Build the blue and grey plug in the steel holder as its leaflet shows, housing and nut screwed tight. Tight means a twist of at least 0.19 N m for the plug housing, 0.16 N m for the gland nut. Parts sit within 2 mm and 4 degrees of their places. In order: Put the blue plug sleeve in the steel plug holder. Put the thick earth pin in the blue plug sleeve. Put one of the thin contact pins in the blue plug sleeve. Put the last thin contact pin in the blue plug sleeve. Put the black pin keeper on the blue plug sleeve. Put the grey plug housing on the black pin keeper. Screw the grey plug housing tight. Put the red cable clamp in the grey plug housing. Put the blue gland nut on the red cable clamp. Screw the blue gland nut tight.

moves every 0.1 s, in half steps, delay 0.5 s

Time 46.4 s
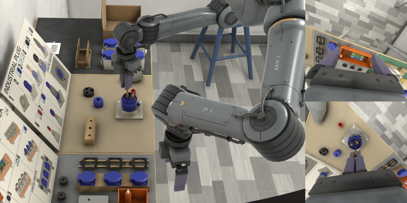C541 R486782594500600500578500438008e570723628 L524764480500600500522500402094e564665425

R501522497
R502522499
R501526502
R500532500
R500534500
R500534500
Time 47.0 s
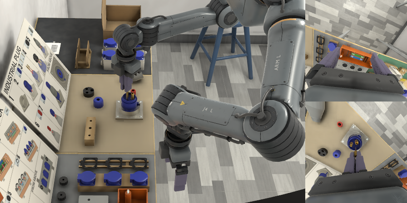C541 R486785593500600500579500438008e569723629 L524764480500600500522500402094e564665425

R500526500
R498516501
R498508501
R500502500
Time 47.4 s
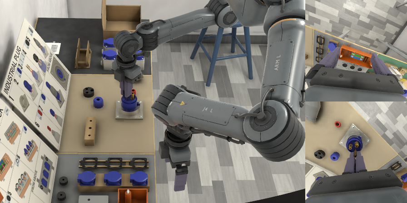C541 R486791593500600500578500438008e568723629 L524764480500600500522500402094e564665425

hold
hold
R500502500500498500512
hold
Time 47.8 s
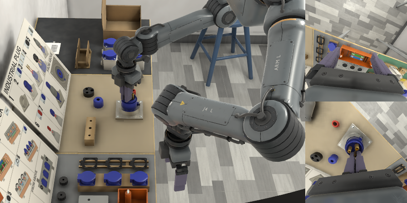C541 R486796594500600500578500438008e567723630 L525764480500600500522500402094e564665425

hold
hold
hold
hold
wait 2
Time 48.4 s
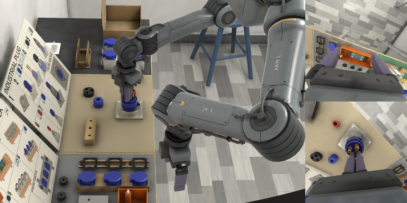C541 R486796594500600500579500439008e567723630 L525764480500600500522500402094e564665425

R500482500
R498464501500500500538
R488460508500504500500
R476466518500508500500
R451488532500512500500
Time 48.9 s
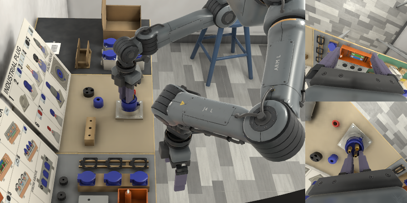C541 R486796594500600500579500439020e567723630 L524764480500600500522500402094e564665425

R430514544500518500500
R423530552502522499500
R424534554502522499500
R422538555501522502500
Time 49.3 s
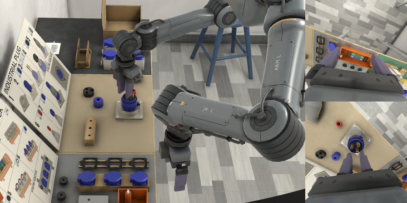C541 R484789595500600500578500437032e568723629 L525764480500600500522500402094e564665425

R423540552501522502500
R427538551500520500500
R435536545500518500500
R458532529501512502500
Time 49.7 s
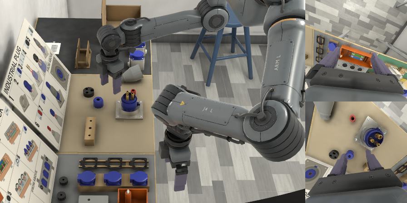C541 R472792603501600500570500428058e558724625 L524764480500600500522500402094e564665425

R482526513
R496516506
hold
hold
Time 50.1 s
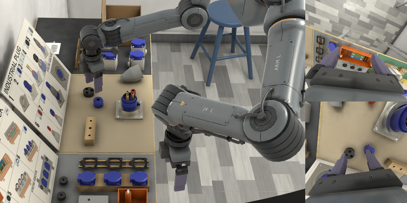C541 R453802616501600500556499417058e542722624 L524764480500600500522500402094e565665425

R502500499500502500500
hold
R499500498500500500500
hold
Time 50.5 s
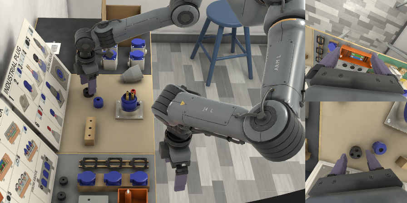C541 R449806620500600500553500415058e534721625 L525764480500600500522500402094e565665425

hold
hold
R500510500
R498520501
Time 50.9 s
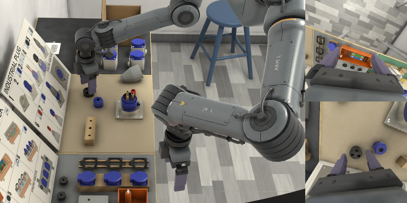C541 R449806619500600500552500414058e534721625 L524764480500600500522500402094e564665425

R498524501
R498520501
R500512500
hold
hold
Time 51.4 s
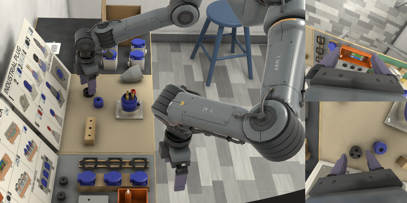C541 R449806619500600500552500415058e534721625 L524764480500600500522500402094e564665425

R500500500500500500460
R500502500500500500460
R500500500500500500460
hold
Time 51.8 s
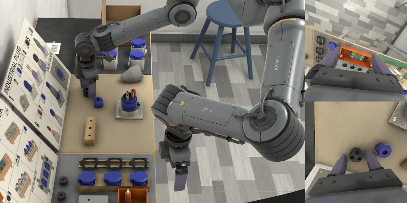C541 R449811620500600500552500415058e531720625 L524764480500600500522500402094e564665425

R500500500500500500460
R500500500500500500490
R500500500500500500490
R500500500500500500490
hold
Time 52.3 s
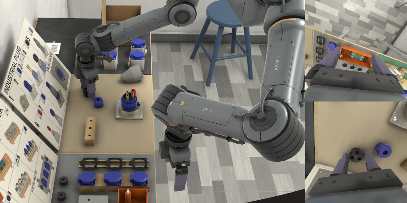C541 R449811620500600500552500415049e531720625 L524764480500600500522500402094e564665425

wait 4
R502488499
R507474497
R527460487500502500500
R548452475500504500500
R565450464500506500500
R572452461500506500500
R576454459499506498500
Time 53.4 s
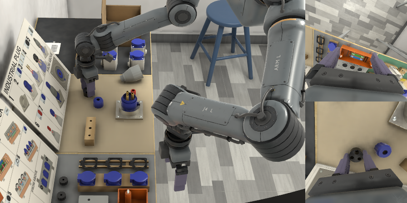C541 R449810620500600500552500415041e532720625 L524764480500600500522500402094e564665425

R576454459499506498500
R577458457499506498500
R577464457500506500500
R572476461500506500500
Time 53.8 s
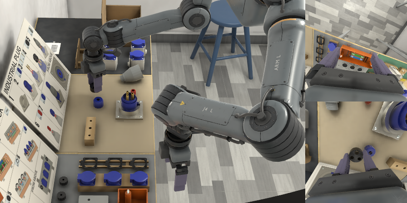C541 R456802616499600500550501414041e546723624 L525764480500600500522500402094e564665425

R564488467499504498500
R540502477499502498500
R517512490500502500500
R505512497
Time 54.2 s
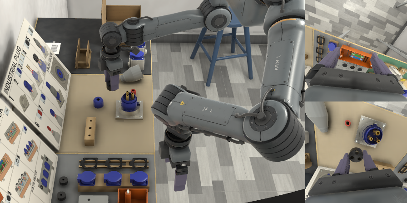C541 R472791607500600500546500411041e562724626 L524764480500600500522500402094e564665425

hold
hold
hold
hold
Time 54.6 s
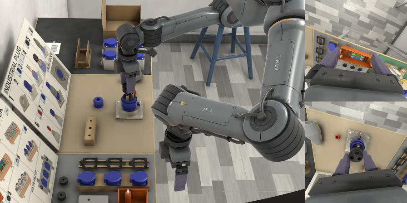C541 R488787598500600500543500410041e572722630 L525764480500600500522500402094e564665425

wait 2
R497502499
R497506499
R497512499
R500520500
R500524500
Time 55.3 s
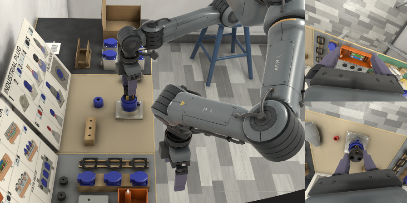C541 R489788598500600500542500409041e572722630 L524764480500600500522500402094e564665425

R500524500
R500520500
R500514500
hold
